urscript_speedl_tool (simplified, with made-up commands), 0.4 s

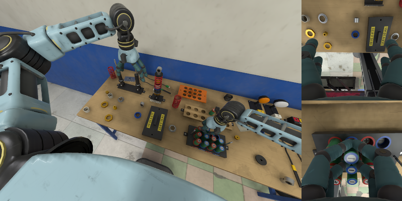R 328 578 201, 0 100 0, 94 0 -33, 0, tips 19 -4 131, 19 6 131, -19 4 131, -19 -7 130. L -93 331 397, 0 100 0, 95 0 -32, 112, tips 19 66 131, 19 -66 131, -19 -66 131, -19 66 131. Base. Camera 1447, 0 81 58, 100 0 0

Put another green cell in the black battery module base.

right: speedl(in_tool([-0.001, -0.002, 0.022, 0.00, 0.00, 0.00]), a=5)
right: rq_move(255)
right: set_thumb([0.000, 0.000, 0.000])
right: set_index([0.000, 0.000, 0.000])
right: set_middle([0.000, 0.000, 0.000])
right: set_ring([0.000, 0.000, 0.000])
left: speedl(in_tool([0.000, 0.000, 0.000, 0.00, 0.00, 0.00]), a=5)
left: rq_move(0)
left: set_thumb([0.000, 0.000, 0.000])
left: set_index([0.000, 0.000, 0.000])
left: set_middle([0.000, 0.000, 0.000])
left: set_ring([0.000, 0.000, 0.000])
set_base([0.000, 0.000, 0.000])
